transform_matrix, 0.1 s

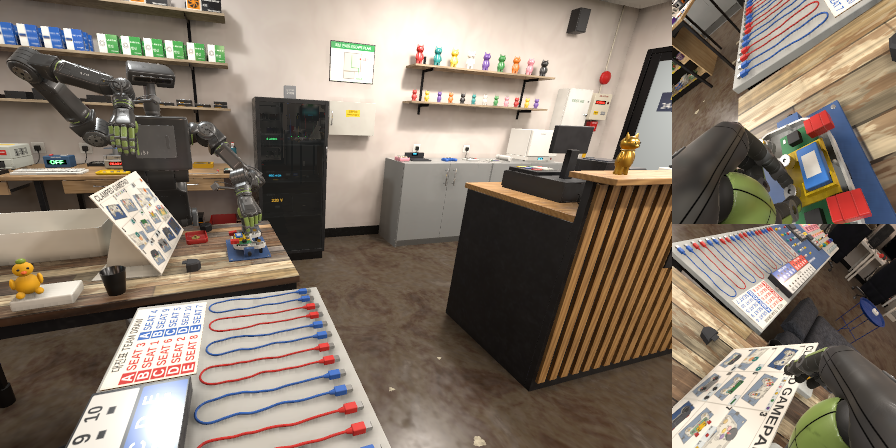R 424 -45 1106, 0 0 -100, 100 0 0, 96, tips 15 -12 123, 21 106 124, 4 106 125, -13 107 122, -28 104 102. L 562 310 804, -1 1 -100, -99 -14 1, 0, tips 16 -36 123, 16 -59 124, 6 -44 71, -10 -40 63, -21 -40 57. Base. Camera 1747 137 1244, -86 40 -32, 41 91 4
right matrix: 0.000 1.000 -0.001 0.424 1.000 0.000 -0.002 -0.045 -0.002 -0.001 -1.000 1.106; gripper: 0.096; thumb: 0.015 -0.012 0.123; index: 0.021 0.106 0.124; middle: 0.004 0.106 0.125; ring: -0.013 0.107 0.122; little: -0.028 0.104 0.102
left matrix: 0.138 -0.990 -0.010 0.562 -0.990 -0.138 0.005 0.310 -0.006 0.010 -1.000 0.804; gripper: 0.000; thumb: 0.016 -0.036 0.123; index: 0.016 -0.059 0.124; middle: 0.006 -0.044 0.071; ring: -0.010 -0.040 0.063; little: -0.021 -0.040 0.057
base: 0.000 0.000 0.000

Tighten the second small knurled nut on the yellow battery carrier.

right matrix: 0.000 1.000 -0.001 0.424 1.000 0.000 -0.001 -0.044 -0.001 -0.001 -1.000 1.106
left matrix: -0.290 -0.957 -0.004 0.564 -0.957 0.290 0.001 0.310 0.000 0.004 -1.000 0.805; thumb: 0.020 -0.069 0.106; index: 0.023 -0.025 0.105; middle: 0.006 -0.044 0.068; ring: -0.010 -0.040 0.060; little: -0.021 -0.040 0.056
